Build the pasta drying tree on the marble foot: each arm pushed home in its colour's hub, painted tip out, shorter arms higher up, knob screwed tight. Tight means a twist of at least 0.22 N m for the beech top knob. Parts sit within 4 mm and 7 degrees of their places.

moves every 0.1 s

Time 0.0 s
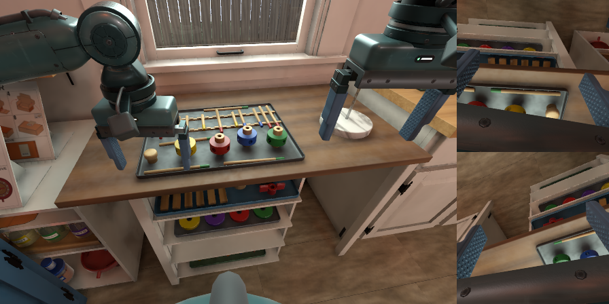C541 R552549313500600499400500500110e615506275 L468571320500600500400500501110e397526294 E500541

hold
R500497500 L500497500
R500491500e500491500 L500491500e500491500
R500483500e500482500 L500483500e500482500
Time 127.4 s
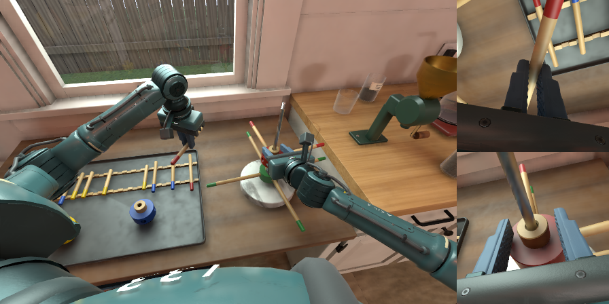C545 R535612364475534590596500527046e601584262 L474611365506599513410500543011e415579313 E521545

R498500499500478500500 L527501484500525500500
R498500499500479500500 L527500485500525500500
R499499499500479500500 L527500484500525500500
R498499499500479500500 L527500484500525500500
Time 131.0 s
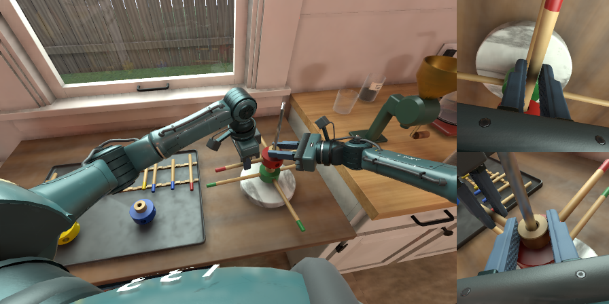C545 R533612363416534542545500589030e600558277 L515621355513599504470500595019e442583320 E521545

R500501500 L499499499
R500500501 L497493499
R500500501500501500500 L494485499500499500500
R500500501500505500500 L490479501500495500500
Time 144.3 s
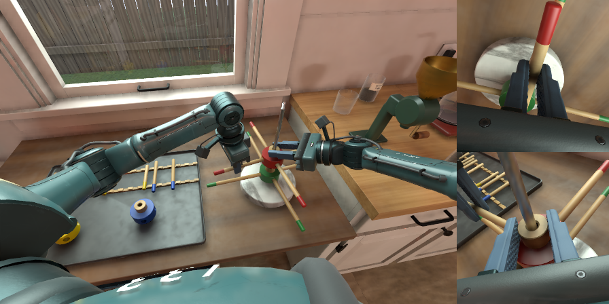C545 R534612363416535542545500589030e600556278 L508620351513599507461499592011e434583318 E521545

L506499511500512497500
L505499516500518497500
L506499515501517497500
L509499505502504497500
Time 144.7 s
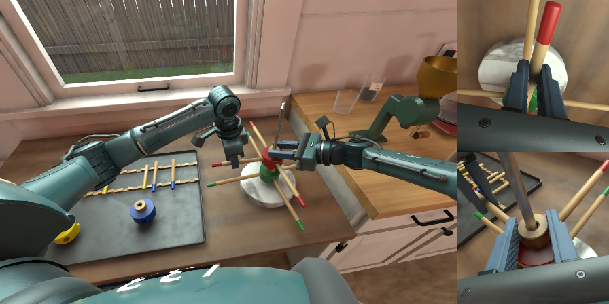C545 R534612363417535543545500589030e600556278 L507620356515599503481500598011e434581320 E521545

L511499494501490497500
L513499488501483497500
L514499489500485497500
L510499499500498497500
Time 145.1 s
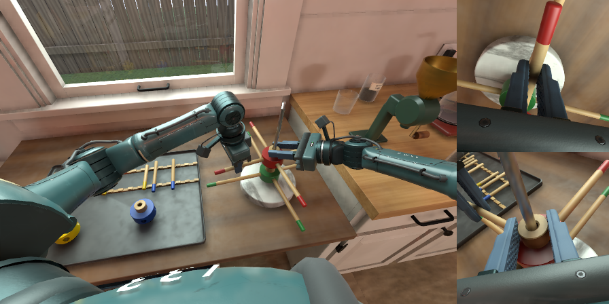C545 R534612363416535542545500589030e600556278 L509620351514599507461499592011e434583319 E521545

L506499510500512497500
L505499516501518497500
L506499515501517497500
L508499505501504497500
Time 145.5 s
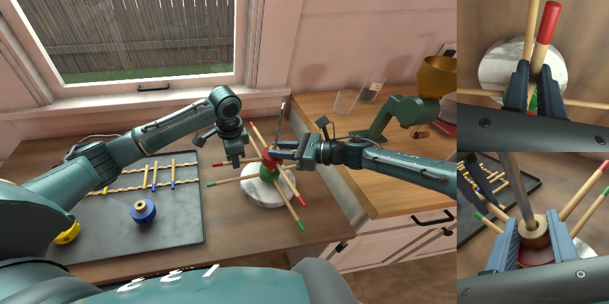C545 R534612363417535543546500589030e600556278 L508620356515599503481500598011e434581320 E521545

L511499494501490497500
L513499489501484497500
L513499489500485497500
L510499499500497497500
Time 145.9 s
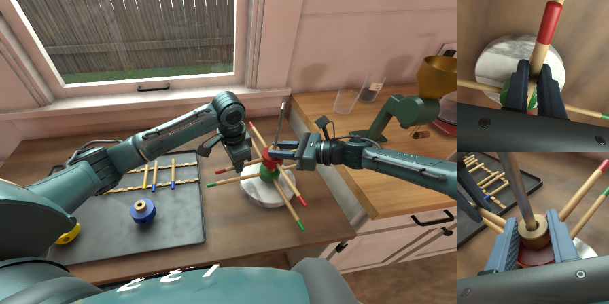C545 R534612363416535542545500589030e600556278 L509620352514599507462499592011e435583319 E521545

L506499509500510498500
L505499515501517498500
L506499514501516497500
L508499505501504497500
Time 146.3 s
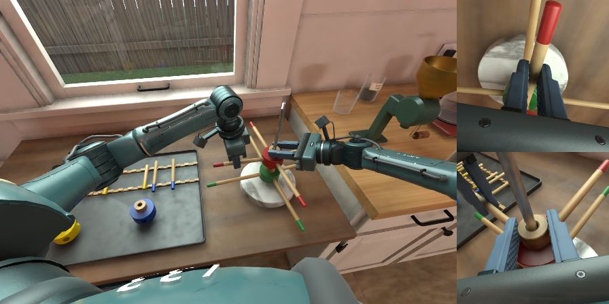C545 R534612363417535543546500589030e600556278 L508620356515599503479500598011e435581320 E521545

L510499496501492497500
L512499491501486497500
L512499491500487497500
L510499499500497497500
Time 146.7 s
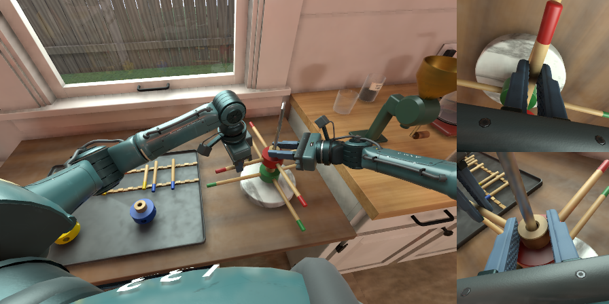C545 R534612363416535542545500589030e600556278 L509620352514599506463499593011e435583319 E521545

L507499508500509497500
L506499512501514498500
L506499512501513498500
L508499504501503497500
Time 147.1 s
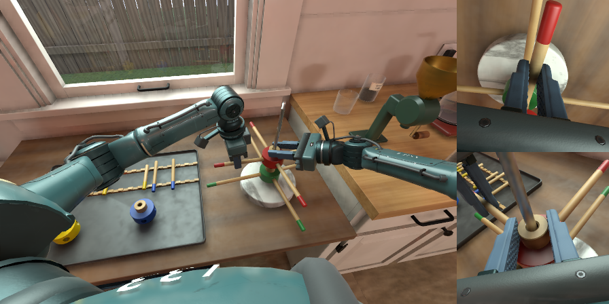C545 R534612363417535543546500589030e600556278 L509620355514599504478500598011e435581320 E521545

L510499497501493497500
L511499493500488497500
L512499493500489497500
L509499500501498497500
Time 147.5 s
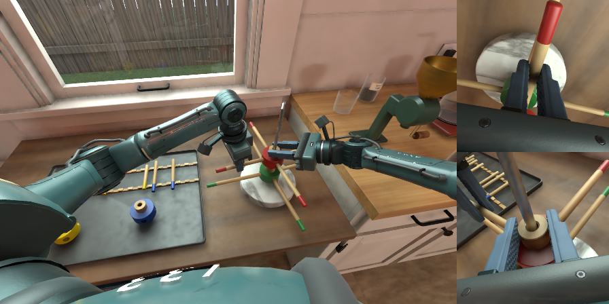C545 R534612363416535542545500589030e600556278 L510620352514599506464499593011e436583319 E521545

L507499507501508497500
L506499511501513498500
L506499511501512498500
L508499504501503497500
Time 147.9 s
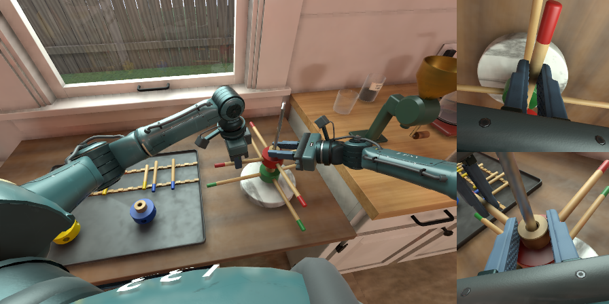C545 R534612363417535543546500589030e600556278 L509620356514599504478499597011e436581320 E521545

L510499497501494497500
L510499497500494497500
hold
hold
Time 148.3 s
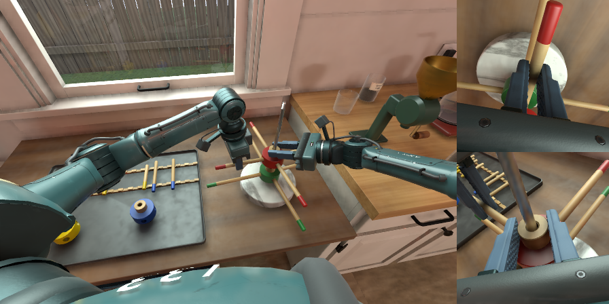C545 R534612363416535542545500589030e600556278 L510620354514599505472499596011e436582320 E521545

R497506499500500500500 L505501499501497498500
R500504500500500501500 L502502497501495498500
L500501498
R501503501500501500516 L500501500500498499511
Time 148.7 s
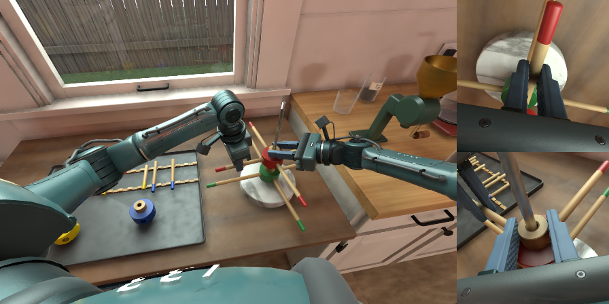C545 R533612363416534542545500589030e599557278 L509620353516599506467499595011e434583318 E521545

R501502501
R502500500500501500526 L499499500
R507495496500500500500 L497491499
R514492493 L494483498500501500500
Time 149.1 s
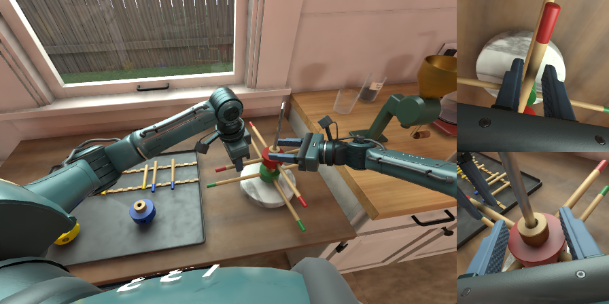C545 R536611362416534543545500589056e601556276 L509618353516598507467499594022e434582318 E521545

R521485489500500501500e519486488 L490479496503505501500
R526477485501500502500e525482483 L485480495506511502500
R525464484503501504500e529481476 L481487494510517503500
R522454485504502506500e528482475 L478496494512521503540
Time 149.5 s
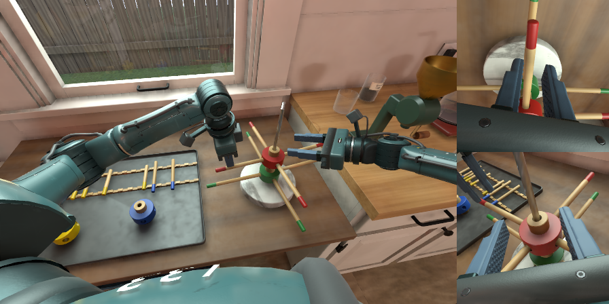C545 R546599355416529545547500588056e612549269 L501611350515598515486487598023e427579318 E521545

R519446486504503508500e526480473 L477501493512522504540
R518442486505503509500e524480471 L477500493513522504540
R517440486505503509500 L478499493513522503540
R517442486505502509500 L478500493513523503540
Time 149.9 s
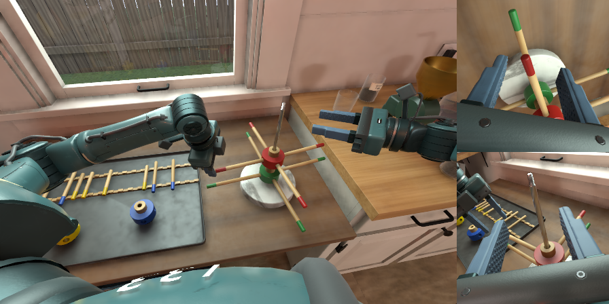C545 R554573349415515551551500586056e622541256 L491611347518594529520467592059e412575313 E521545

R514453488504502508500 L478500493513523504533
R509468492503501505500 L478500494513522504500
R505483497 L478501494513522503500
R501495499501500501500 L479502494512522503500
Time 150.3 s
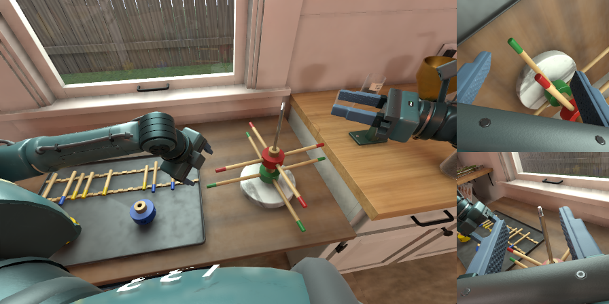C545 R558561347415508553553500585056e627538249 L482611345525588541551452571088e397568305 E521545

R499500500500500501500 L479506494513523504500
R500501500 L481509494512521503500
L488506496507513502500
hold
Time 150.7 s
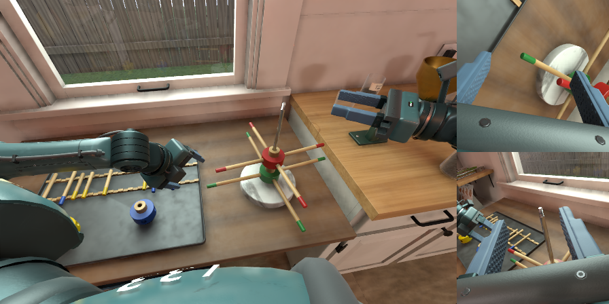C545 R558561346415507553553500585056e627538249 L476614343532583546568446550088e386558296 E521545

hold
hold
hold
Le500495503
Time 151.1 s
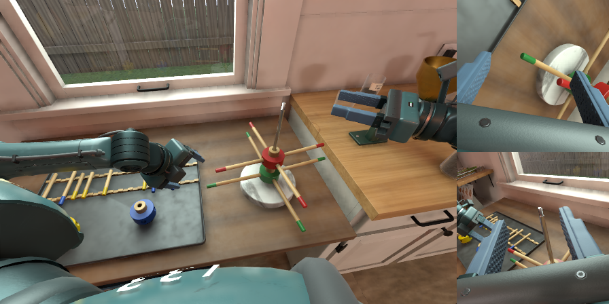C545 R558561346415507553553500585056e627538249 L476614343532583546568446550088e386558296 E521545

Re499497501 Le500490505
Le500488505
hold
Le501491504
